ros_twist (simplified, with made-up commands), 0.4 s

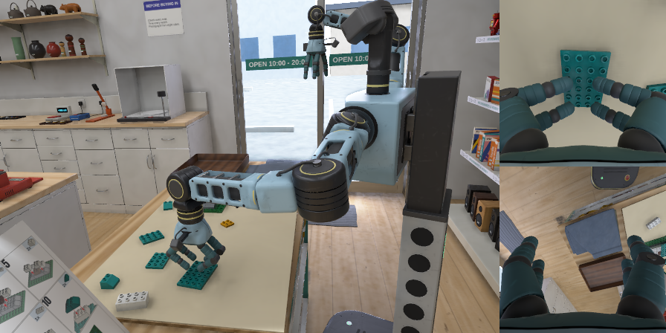R 359 -309 426, 0 0 -100, 0 100 0, 112, tips 19 -66 131, 19 66 131, -19 66 131, -19 -66 131. L 334 523 36, 1 -1 -100, 96 26 0, 20, tips 19 18 109, 19 -18 109, -19 -18 109, -19 18 109. Base. Camera -171 1039 518, 52 -80 -31, -85 -53 -6

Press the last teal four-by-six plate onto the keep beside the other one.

right_twist: {linear: {x: 0.001, y: 0.001, z: 0.000}, angular: {x: 0.00, y: 0.00, z: 0.00}}
right_gripper: {position: 0.112}
right_thumb: {thumb_x: 0.000, thumb_y: 0.000, thumb_z: 0.000}
right_index: {index_x: 0.000, index_y: 0.000, index_z: 0.000}
right_middle: {middle_x: 0.000, middle_y: 0.000, middle_z: 0.000}
right_ring: {ring_x: 0.000, ring_y: 0.000, ring_z: 0.000}
left_twist: {linear: {x: -0.002, y: 0.000, z: 0.000}, angular: {x: 0.00, y: 0.01, z: -0.02}}
left_gripper: {position: 0.020}
left_thumb: {thumb_x: 0.000, thumb_y: 0.000, thumb_z: 0.000}
left_index: {index_x: 0.000, index_y: 0.000, index_z: 0.000}
left_middle: {middle_x: 0.000, middle_y: 0.000, middle_z: 0.000}
left_ring: {ring_x: 0.000, ring_y: 0.000, ring_z: 0.000}
cmd_vel: {linear: {x: 0.000, y: 0.000}, angular: {z: 0.000}}
